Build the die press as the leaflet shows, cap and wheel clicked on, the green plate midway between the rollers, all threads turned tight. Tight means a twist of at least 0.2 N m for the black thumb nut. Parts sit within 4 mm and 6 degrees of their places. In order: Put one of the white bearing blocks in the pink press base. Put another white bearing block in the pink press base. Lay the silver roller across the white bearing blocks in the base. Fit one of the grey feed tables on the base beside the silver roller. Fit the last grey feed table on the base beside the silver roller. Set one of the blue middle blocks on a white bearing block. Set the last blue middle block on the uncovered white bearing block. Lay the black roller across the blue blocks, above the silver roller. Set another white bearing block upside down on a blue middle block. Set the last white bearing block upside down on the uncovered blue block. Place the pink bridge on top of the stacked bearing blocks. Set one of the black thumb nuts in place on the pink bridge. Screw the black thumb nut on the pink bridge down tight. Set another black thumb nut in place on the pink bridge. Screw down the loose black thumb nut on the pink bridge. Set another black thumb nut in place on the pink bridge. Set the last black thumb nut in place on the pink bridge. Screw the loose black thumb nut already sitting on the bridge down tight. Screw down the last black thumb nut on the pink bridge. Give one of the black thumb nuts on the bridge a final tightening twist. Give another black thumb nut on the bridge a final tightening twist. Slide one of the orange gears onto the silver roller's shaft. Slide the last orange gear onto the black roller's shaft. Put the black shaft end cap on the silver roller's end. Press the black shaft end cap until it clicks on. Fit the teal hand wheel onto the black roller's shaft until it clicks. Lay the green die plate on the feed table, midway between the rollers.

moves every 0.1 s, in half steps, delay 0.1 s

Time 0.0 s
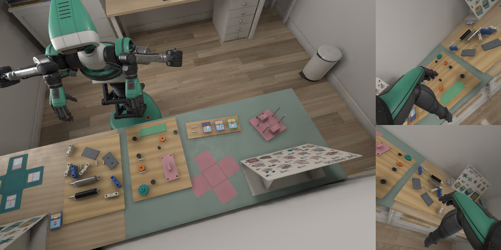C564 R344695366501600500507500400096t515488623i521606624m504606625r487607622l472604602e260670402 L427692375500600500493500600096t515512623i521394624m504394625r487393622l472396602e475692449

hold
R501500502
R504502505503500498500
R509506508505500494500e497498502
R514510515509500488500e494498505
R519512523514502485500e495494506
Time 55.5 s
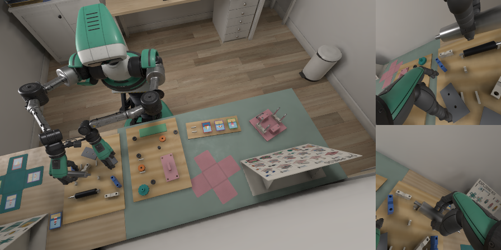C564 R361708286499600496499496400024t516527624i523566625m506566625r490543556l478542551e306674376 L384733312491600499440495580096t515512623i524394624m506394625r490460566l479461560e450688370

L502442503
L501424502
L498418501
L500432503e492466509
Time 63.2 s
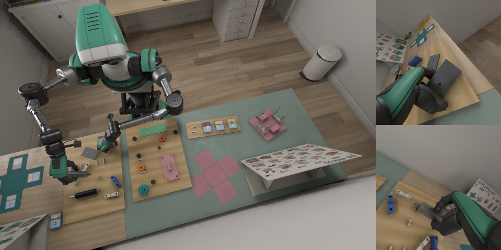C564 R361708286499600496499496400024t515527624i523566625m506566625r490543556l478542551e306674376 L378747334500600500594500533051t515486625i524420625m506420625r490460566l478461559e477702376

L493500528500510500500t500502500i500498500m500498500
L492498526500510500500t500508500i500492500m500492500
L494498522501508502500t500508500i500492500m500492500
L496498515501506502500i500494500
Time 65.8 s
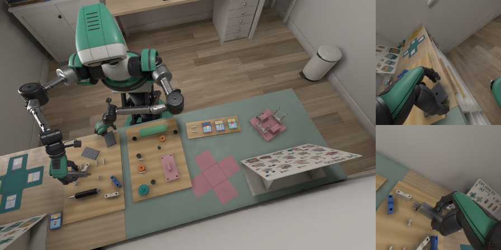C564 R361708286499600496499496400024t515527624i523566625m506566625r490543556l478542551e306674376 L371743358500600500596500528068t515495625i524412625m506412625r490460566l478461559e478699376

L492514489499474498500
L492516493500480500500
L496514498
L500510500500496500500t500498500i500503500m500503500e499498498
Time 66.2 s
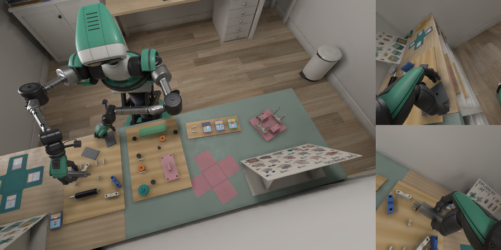C564 R361708286499600496499496400024t515527624i523566625m506566625r490543556l478542551e306674376 L369747356500600500589500545068t515495625i524412625m506412625r490460566l478461559e475700375

L501506502t500496500i500505500m500505500
L501504502i500505500
Lt500496500i500505500m500505500
Lt500497500i500505500m500505500
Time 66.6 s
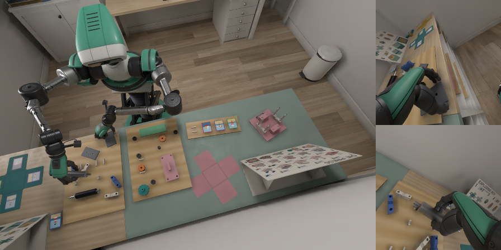C564 R361708286499600496499496400024t515527624i523566625m506566625r490543556l478542551e306675376 L369748355500600500589500546062t515492625i524416625m506414625r490460566l478461559e475700375

Lt500496500i500505500
Li500505500m500505501
L502504503t500501500i500499500
Li500499500m500505500
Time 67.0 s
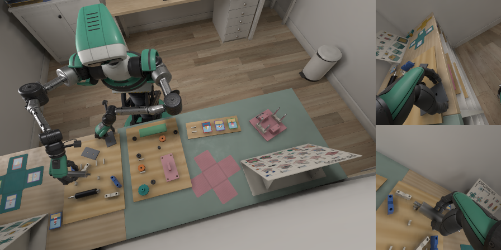C564 R361708286499600496499496400024t515527624i523566625m506566625r490543556l478542551e306675376 L369748355499600500589501546057t515490625i524419625m506417625r490460566l478461559e475700375

Lm500505500
Lm500505500
Lm500505500
hold
Lm500505500
Lt500497500i500502500m500501500
L502500503t500491500i499504500m500503500r500500498l501499499
L502496503t501486499i499507499m500506499r500500497l501499497
L501492502t501486499m500507499
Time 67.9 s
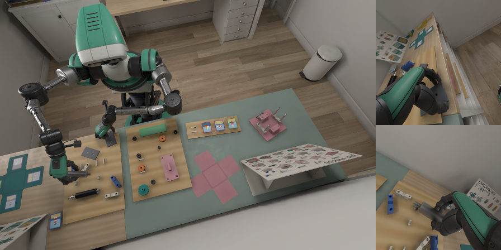C564 R361708286499600496499496400024t515527624i523566625m506566625r490543556l478542551e306675376 L369748355500600500589500546055t515490625i524420625m506420625r490460565l479461559e475700375

L501488502t501486498i500508499m500509498r500500497l501500497
L501484502t500492499m500506499r500500497l500500498
L501486502t500493499i500504500m500506499l500500498
L498490501t500492499r500500497l500500498
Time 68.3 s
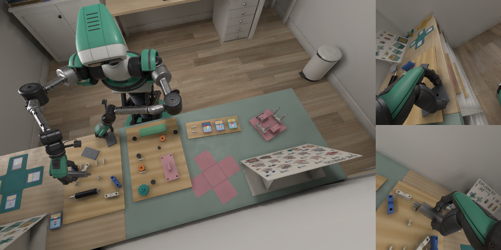C564 R361708286499600496499496400024t515527624i523566625m506566625r490543556l478542551e306675376 L369746356500600500589500546042t516482624i523426625m506424625r490460562l479461556e475699375

L498494501t500490498i500507499m500507499l500499498
Lt500491498i500507499m500507499r500499498l500499498
Rt504527490 L501498502t499501501i500501501m500501502r500500507l500501506
Lt499502502i500500501m500501502
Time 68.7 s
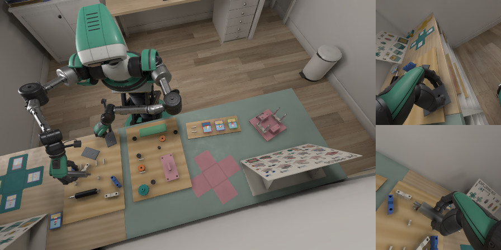C564 R361708286499600496499496400024t515527624i523566625m506566625r490543556l478542551e306675376 L369745355500600500589500546022t516470622i523433624m506433623r490460559l479460553e475698375

Lt499502502i500501501m500502502
Lt500498501i500503500m500504500
Lt500496500i500504500m500505500
Lt500495500i500504500m500505500
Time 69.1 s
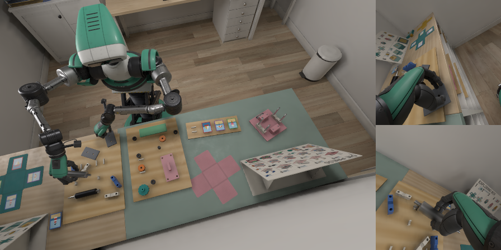C564 R361708286499600496499496400024t517527624i524566625m506566625r490543556l478542551e306675376 L369745355500600500589500546022t515472624i523434625m506435625r490460566l479461560e475698375

Lt500496500m500505500
Lt500496500i500504500m500505500
Lt500496500i500504500m500505500
Rt501527490 Lt500496500i500504500m500505500
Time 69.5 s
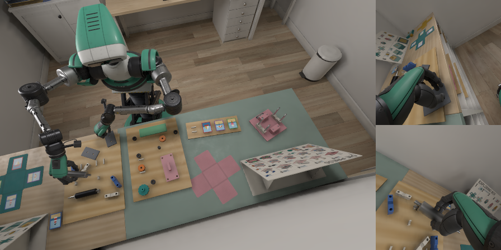C564 R361708286499600496499496400024t517527624i524566625m506566625r490543556l478542551e306675376 L369745355500600500589500546013t515467624i523438625m506440625r490460566l479461560e475698375

Lt500496500i500504500m500505500
Lt500496500i500504500m500505500
Lt500496500i500504500m500504500
L506496501t500505500i500496500m500492500
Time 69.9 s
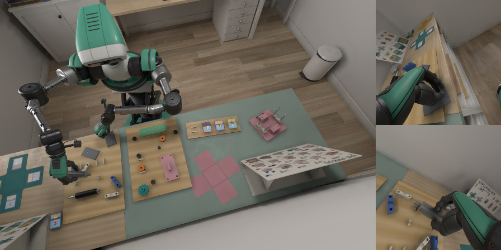C564 R361708286499600496499496400024t516527624i523566625m506566625r490543556l478542551e306675376 L369745355500600500589500546002t515462624i523443625m506447626r490460566l479461560e475698375

L518488497t500512500i500489500m500485500
L538476491t500517500i500483500m500480500
L562460486t500519500i500482500m500481500
L580448481t500519500i500482500m500482500e564482540
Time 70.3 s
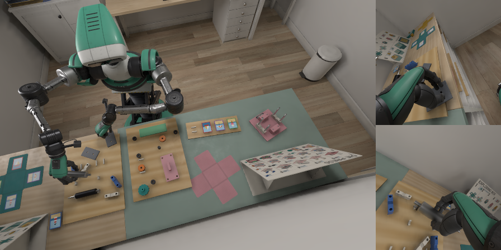C564 R361708286499600496499496400024t516527624i523566625m506566625r490543556l478542551e306675376 L373742354500600500589500546021t515471624i523435625m506435625r490460566l479461560e479698377

L591444478500502500500t500518500i500482500m500482500e567480547
L595442477t500513500m500488500
L595442477500502500500
L594442475
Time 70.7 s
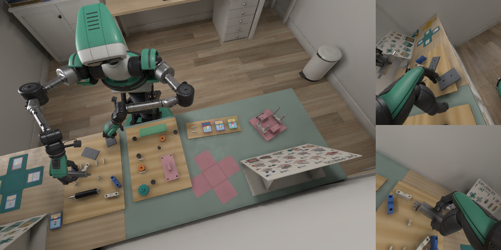C564 R361708286499600496499496400024t516527624i523566625m506566625r490543556l478542551e306674376 L392731350500600500589500545064t515492625i523413625m507413626r490460566l479461560e493694386

L594442475
L592442477
L589444479502502499500e526486535
L579452482
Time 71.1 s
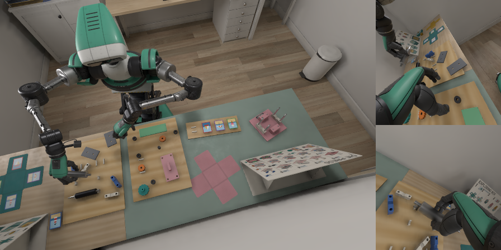C564 R361708286499600496499496400024t516527624i523566625m506566625r490543556l478542551e306674376 L409720345499600499590501544069t515495625i523411625m507412626r490460566l479461560e502693396

L556464486
L534480492
L515490496
hold
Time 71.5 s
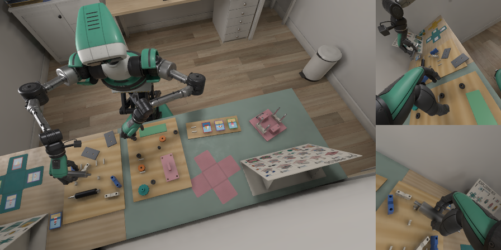C564 R361708286499600496499496400024t516527624i523566625m506566625r490543556l478542551e306674376 L425711341499600500590501544069t515495625i523411625m507411626r490460566l479461560e506692401

L500498503
hold
hold
hold
B499505500
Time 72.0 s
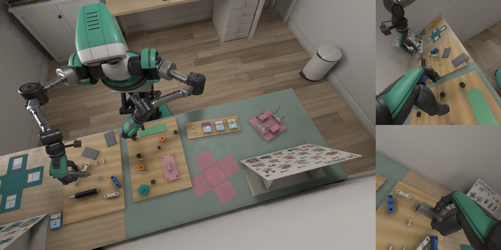C564 R361708286499600496499496400024t516527624i523566625m506566625r490543556l478542551e306674376 L425710341500600500590500544069t515495625i523411625m507411626r490460566l479461560e506692401

B497516500
B494529500
L511498504498500501500 B492539501
B490545501
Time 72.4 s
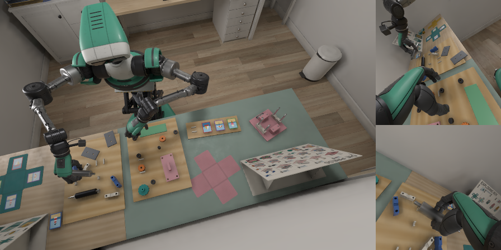C564 R368709287500600496498496400024t516527624i523566625m506566625r490543556l478542551e312674378 L432711342501600500590499544069t515495625i523411625m507411626r490460566l479461560e512692402

B490546501
B491542501
B493533500
B496521500
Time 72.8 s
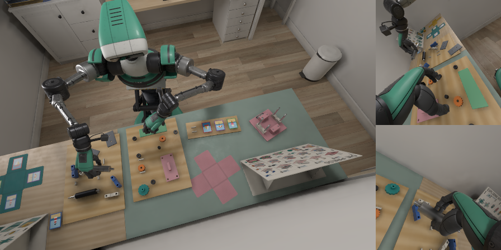C564 R390708293499600496499496400024t516527624i524566625m506566625r490543556l478542551e331674382 L453710348500600499590501544069t515495625i523411625m507411626r490460566l479461560e531692408

B498509500
hold
hold
hold
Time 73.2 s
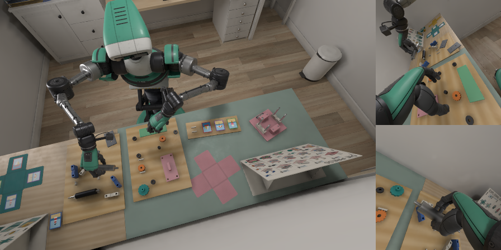C564 R392708293499600496499496400024t516527624i523566625m506566625r490543556l478542551e337674383 L456710348500600500590500544069t515495625i523411625m507411626r490460566l479461560e537692409

hold
hold
hold
hold
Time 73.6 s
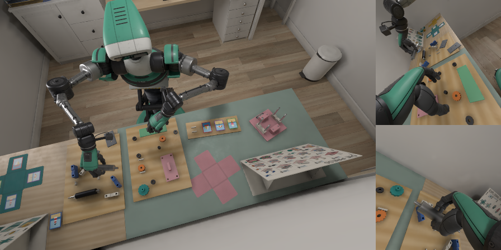C564 R393708293499600496499496400024t516527624i523566625m506566625r490543556l478542551e337674383 L457710348500600500590500544069t515495625i523411625m507411626r490460566l479461560e537692409

hold
L484504502
L466510501
L437518499
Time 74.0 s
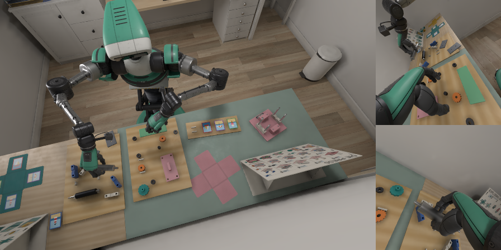C564 R392708293499600496499496400024t516527624i523566625m506566625r490543556l478542551e337674383 L454711348500600500590500544069t515495625i523411625m507411626r490460566l479461560e536692408

L414524499
L400530499e455496449
L394532499e445494446
L393530500e437496445
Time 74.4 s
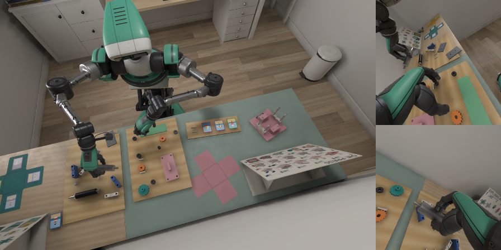C564 R392708293499600496499496400024t516527624i523566625m506566625r490543556l478542551e337674383 L436717347500600500590500544069t515495625i523411625m507411626r490460566l479461560e529691399

L393530500e431498447
L394532499e425502449
Rt501527491m499487495 L394532499e421502454
L392532498e417502459
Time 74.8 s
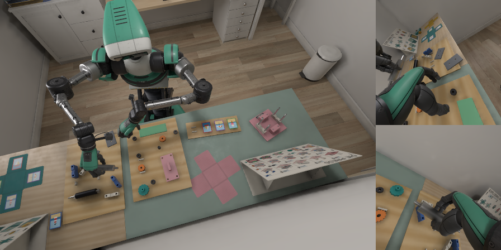C564 R392709293499600496499496400024t516527624i523566625m506566625r490543556l478542551e337674383 L413724347500600500590499544069t515495625i523411625m507411626r490460566l479461560e514691387

L393532500e411500464
L396532500
L399528498
L409526498
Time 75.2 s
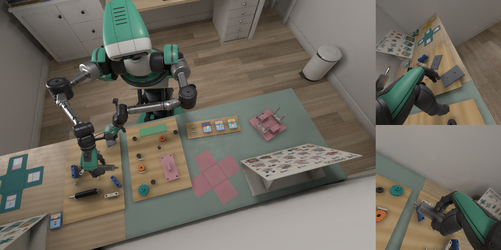C564 R392708293499600496499496400024t515527624i523566625m506566625r490543556l478542551e337674383 L390731346500600500590499544069t515495625i523411625m507411626r490460566l479461560e495691379

L424522499
L448514501
L470508500e472498499
hold
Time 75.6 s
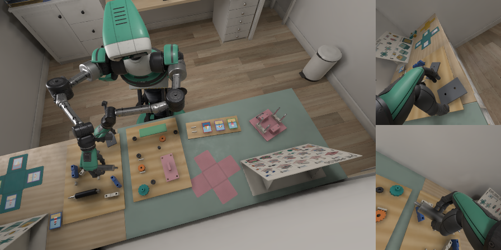C564 R392708293499600496499496400024t515527624i523566625m506566625r490543556l478542551e337674383 L375736346500600500590500544069t515495625i523411625m507411626r490460566l479461560e479694377

hold
L501498502
hold
hold
L501508502
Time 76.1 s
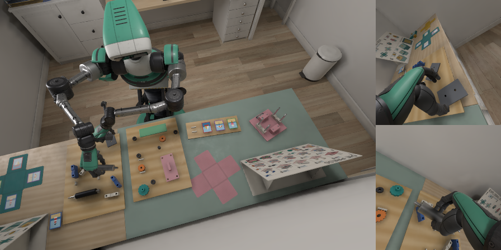C564 R392708293499600496499496400024t515527624i523566625m506566625r490543556l478542551e337674383 L375736345500600500590500544069t515495625i523411625m507411626r490460566l479461560e478693377

L501518502
L502532503
L504542502
L504540502
